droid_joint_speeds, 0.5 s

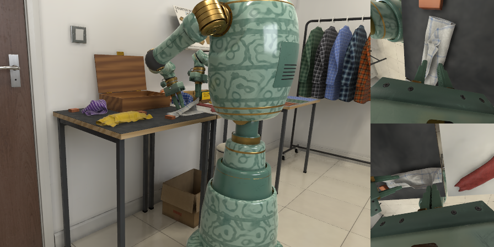R joints 44 34 -48 107 110 -129 -79, 406 -155 896, -14 18 -97, -1 -98 -18, 2. L joints 65 5 -80 66 117 -107 3, 414 -20 845, -38 -13 -92, 93 -3 -38, 26. Torso joints 359. Base. Camera -597 1108 1094, 64 -74 -22, -75 -66 4

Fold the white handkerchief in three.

[0.00, 0.00, 0.00, 0.00, 0.00, 0.00, 0.00, 0.97, -0.09, 0.00, -0.01, 0.01, -0.11, 0.09, -0.04, 0.76, 0.000, 0.000, 0.000, 0.000]
